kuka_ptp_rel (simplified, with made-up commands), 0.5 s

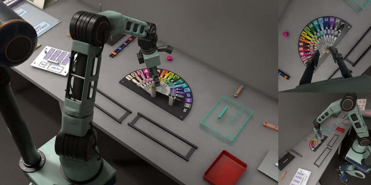R joints -29 27 -16 104 0 42 47, 531 110 113, 15 -9 -98, -53 -85 0, 45. Torso joints 310. Base. Camera -277 -563 1238, 47 45 -76, 69 -72 0

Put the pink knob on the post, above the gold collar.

PTP_REL {A1 6.35, A2 10.09, A3 7.16, A4 -18.86, A5 0.07, A6 4.30, A7 -18.56}
GRIP(46.1)
